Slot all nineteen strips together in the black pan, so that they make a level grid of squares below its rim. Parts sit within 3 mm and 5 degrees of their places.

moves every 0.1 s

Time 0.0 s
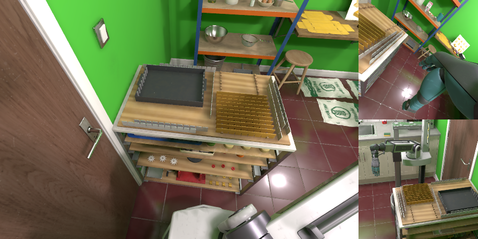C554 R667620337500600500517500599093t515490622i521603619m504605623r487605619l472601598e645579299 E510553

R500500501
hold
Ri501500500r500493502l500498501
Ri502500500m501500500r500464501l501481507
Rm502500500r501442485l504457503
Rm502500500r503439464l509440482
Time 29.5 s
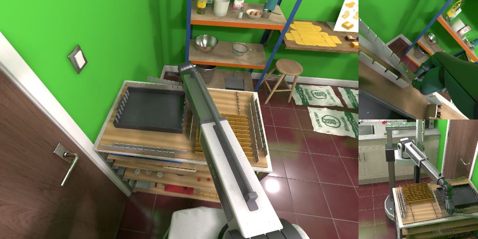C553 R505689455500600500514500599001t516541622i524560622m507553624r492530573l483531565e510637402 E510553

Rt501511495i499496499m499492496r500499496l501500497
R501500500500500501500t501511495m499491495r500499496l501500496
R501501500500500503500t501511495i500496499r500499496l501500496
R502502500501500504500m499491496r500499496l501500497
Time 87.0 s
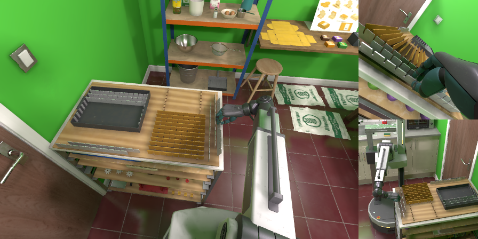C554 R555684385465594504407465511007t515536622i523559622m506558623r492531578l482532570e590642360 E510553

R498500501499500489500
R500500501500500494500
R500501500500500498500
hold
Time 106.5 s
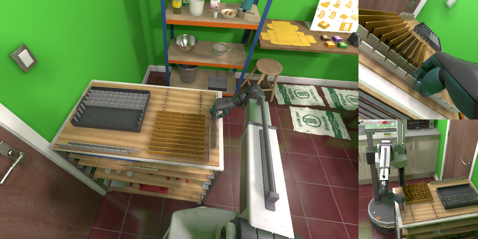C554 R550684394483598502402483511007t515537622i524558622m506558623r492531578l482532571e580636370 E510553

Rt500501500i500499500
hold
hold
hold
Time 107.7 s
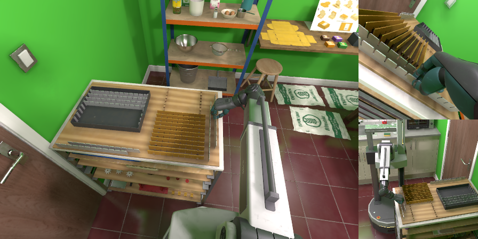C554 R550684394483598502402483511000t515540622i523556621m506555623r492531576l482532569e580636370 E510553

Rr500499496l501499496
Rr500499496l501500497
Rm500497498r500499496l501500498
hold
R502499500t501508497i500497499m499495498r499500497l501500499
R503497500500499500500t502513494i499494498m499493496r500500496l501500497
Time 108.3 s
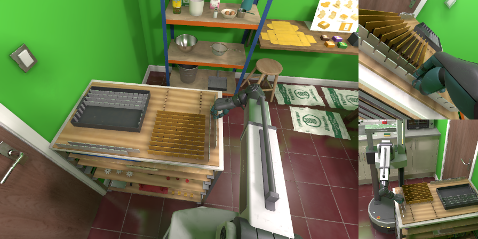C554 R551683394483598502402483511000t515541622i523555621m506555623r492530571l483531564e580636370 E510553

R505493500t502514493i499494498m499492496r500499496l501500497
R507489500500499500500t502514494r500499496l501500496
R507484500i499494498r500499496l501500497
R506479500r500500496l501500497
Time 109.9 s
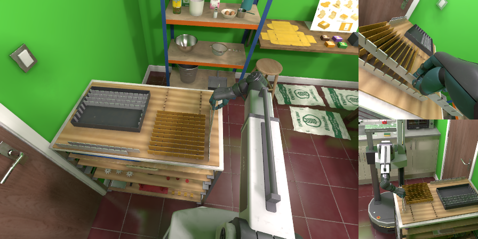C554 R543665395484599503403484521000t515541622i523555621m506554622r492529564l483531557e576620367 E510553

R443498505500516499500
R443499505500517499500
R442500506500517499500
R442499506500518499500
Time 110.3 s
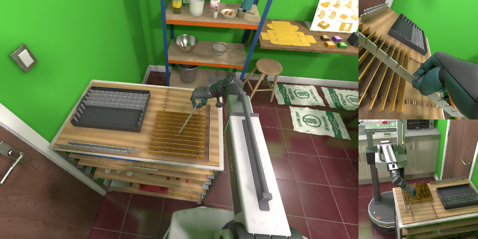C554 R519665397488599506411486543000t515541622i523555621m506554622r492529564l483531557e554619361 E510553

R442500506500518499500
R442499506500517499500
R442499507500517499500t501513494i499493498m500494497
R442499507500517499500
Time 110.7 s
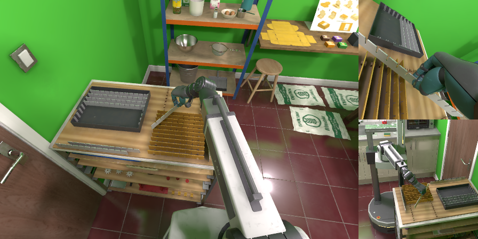C553 R494670398492599507424489564000t515541622i524555621m506554622r492529564l483531557e530624356 E510553

R442500506500517499500
R442500506500517499500
R442499507500517500500
R442499507500517500500
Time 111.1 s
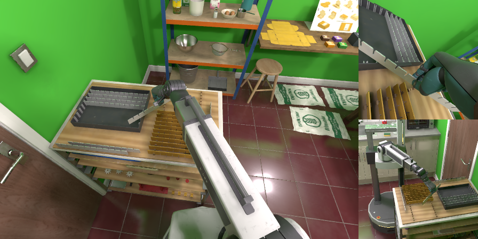C553 R470670401495600508442491581000t515541622i524554621m507554622r492529564l483531557e505623354 E510553

R442499507499517499500
R442499506499517499500
R443499507499517500500
R443499507499517500500
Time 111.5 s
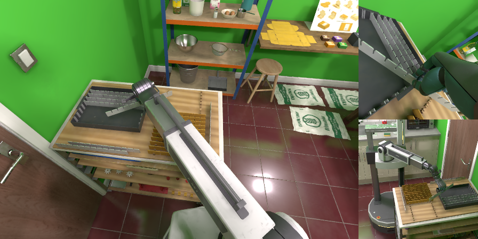C553 R446670403499600507463493593000t515541622i524554621m507554622r492529564l483531557e478622354 E510553

R443500507499517500500
R443500506499517500500
R443500506499517500500
R444499507499517500500
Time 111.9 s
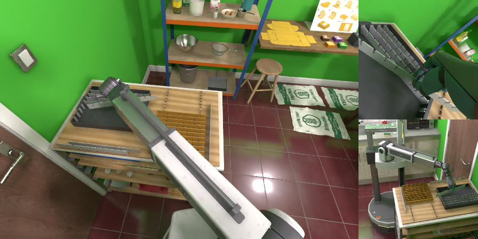C553 R422670405501600505487495599000t515541622i524554621m507554622r492529564l483531557e450622357 E510553

R447500507499516500500
R458504505499513500500
R476510503499507500500
R490511502500503500500
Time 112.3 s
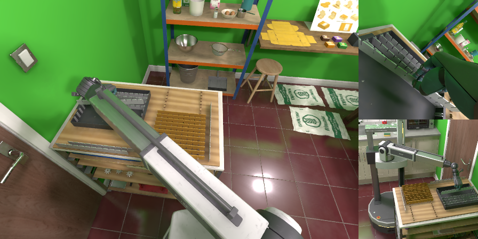C553 R407673407502600503502497600000t515541622i524554621m507554622r492529564l483531557e428623360 E510553

hold
hold
hold
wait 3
R502499501
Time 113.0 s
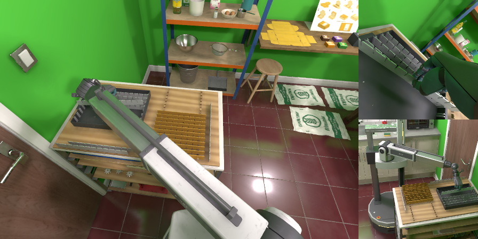C553 R406674407502600504503496600000t515541622i524554621m507554622r492529564l483531557e427625360 E510553

hold
hold
hold
R501500501499502500500
R501501501499503500500
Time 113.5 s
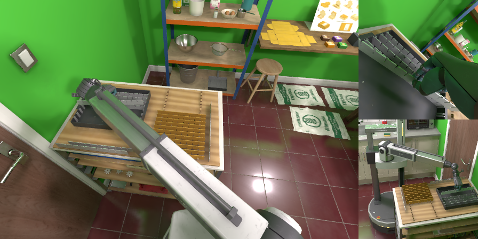C553 R406674407502600503504497600000t515541622i524554621m507554622r492529564l483531557e427625360 E510553

R501501501499504500500
R501501500498504500500
R501501501498504500500
R501501501499503500500
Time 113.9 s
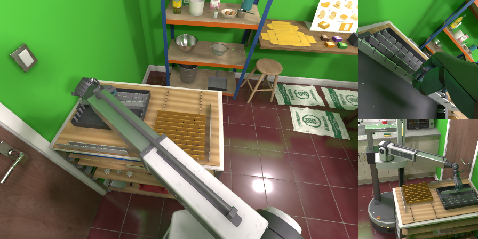C553 R406675407502600501509499600000t515541622i524553621m507554622r492529564l483531557e425625361 E510553

R501503501
R501504500
R501505500
R501505501
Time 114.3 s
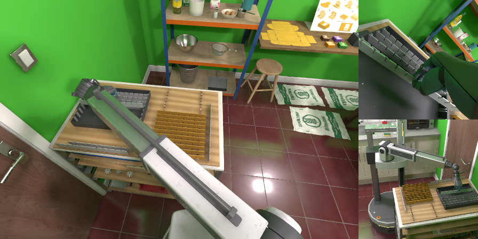C553 R406676407502600501511499599000t515541622i524553621m507554622r492529564l483531557e425626361 E510553

R500505501
R500505501
R499504501t502514494i499495498
R499503501
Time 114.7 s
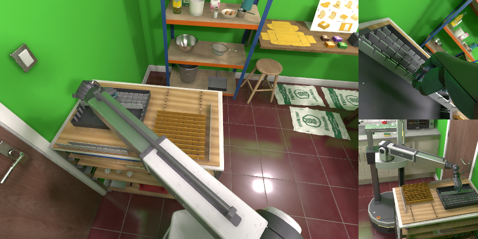C553 R406679407502600501511499599000t515541622i524553621m507554622r492529564l483531557e424628362 E510553

R500502500500500501500
R501502500500500502500
R501503501
R501504501500500502500
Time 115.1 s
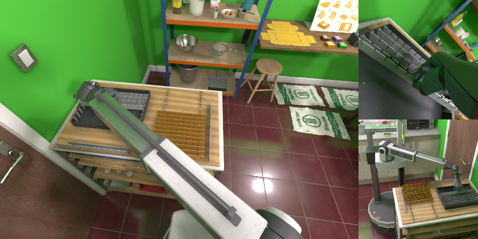C553 R406680407501600501511499599000t515541622i524553621m507554622r492529564l483531557e425629362 E510553

R501504500500500503500
R502504500
hold
R501501501
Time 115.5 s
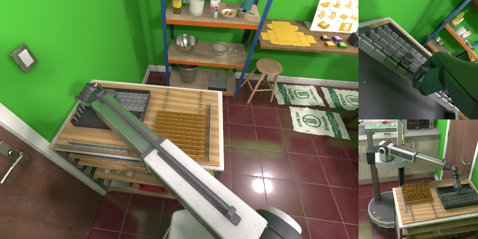C553 R406682407499600501511499599000t515541622i524553621m507554622r492529564l483531557e426631361 E510553

hold
hold
R501505501
R501511501500500499500t503514494
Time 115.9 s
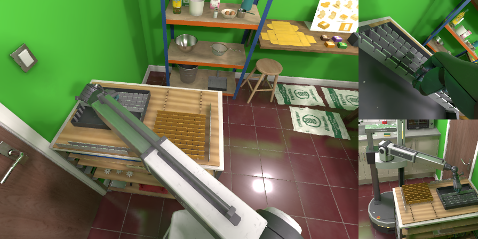C553 R406683407499600501511499599000t515541622i524553621m507554622r492529564l483531557e426632361 E510553

R500514501
R500513501499500499500t503511496i499497499m499495498r500500499
R500509501499500499500t501504499i500499500m500498500l501500500
Rt500499500i500501500m500501500r499500500l499500500
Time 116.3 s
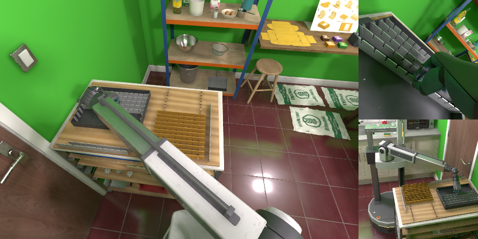C553 R406688407500600500511500599000t515540622i524554621m507554623r492528564l483531557e426636362 E510553

Rr499500500l500500501
Rt500499499m500501499r499500500l501500500
Ri500501500m500501499r501500500l501500500
Rt500498500i500503501m500503500
Rt500498500m500502500
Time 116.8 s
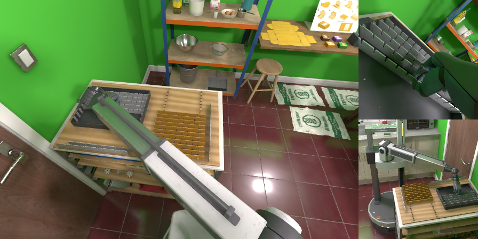C553 R406688407500600500511500599004t515538622i524557622m507557622r493528564l482531557e425636362 E510553

Rr499500502l500500502
R501500501i500502500r499501505
Rm500501500r499501505l500501507
Rm499501501r499503507l500501510
Rr500501504l500501509
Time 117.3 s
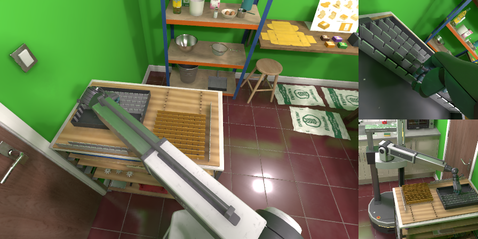C553 R406688407500600500511500599007t515537621i524559622m507558622r492530571l482531563e425636362 E510553

R501498501t500497501i500502501m500503501r500501503l500501506
R502488501t500495501i500504501m500505500r500501503l500501504
R503477500
R511469498500497500500t500497500r500500502
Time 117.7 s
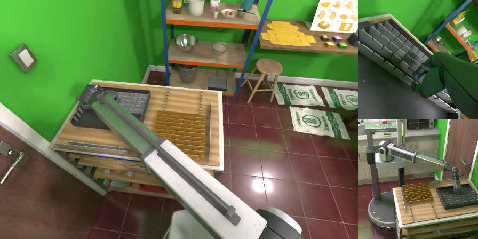C553 R406683407500600500511500599015t515533622i524562623m506563623r492532576l482532569e426632362 E510553

R522469496500493500500r500500501l501501502
R538478493500488500500r500500501
R551490489500484500500
R557497488500482500500
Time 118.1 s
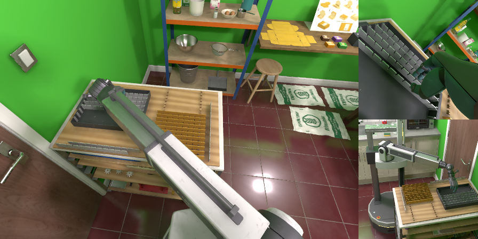C553 R420674404501600501495499600016t515532622i524563623m506563623r492532578l482532570e443624358 E510553

R558499488500481501500
R557500488499481500500
R557500488499481500500
R557500488500481500500
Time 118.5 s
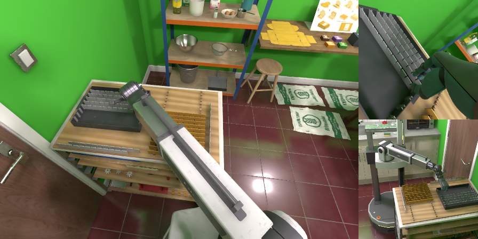C553 R444674399500600500468500595016t515532622i524563623m506563623r492532578l482532570e471624353 E510553

R558500488500481500500
R558500488499482500500
R558500488499482500500
R557500488500481500500
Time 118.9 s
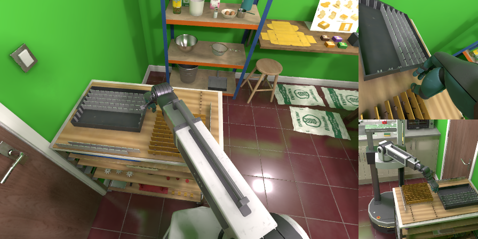C553 R467674394499600500444499583016t515532622i524563623m506563623r492532578l482532570e498624350 E510553

R557500488500481499500
R557500488499481499500
R558500488499481499500
R558500488499481500500
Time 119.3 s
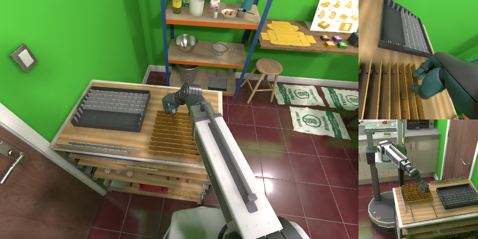C553 R491674388499600501424499565016t515532622i524563623m506563623r492532578l482532570e522624349 E510553

R557501488499481500500
R557501488499481499500
R558501488499481499500t500502500i500498500m500499500
R558500488499481499500t500503499
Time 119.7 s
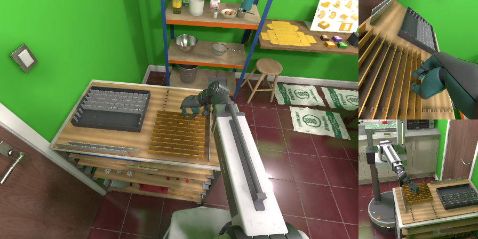C553 R515674383499600501409499542016t515532622i524563623m506563623r492532578l482532570e543624349 E510553

R557501488499481499500t501508498i499495499m500497499r500499498l501500498
R554505489499482499500t500501500i500499500m500501500r500499500l500500501
R548510490499484499500t500504499i500498499m500498499r500499499l501500500
R532516494499489499500t499497501i500502500m500500501r500500501l500500501
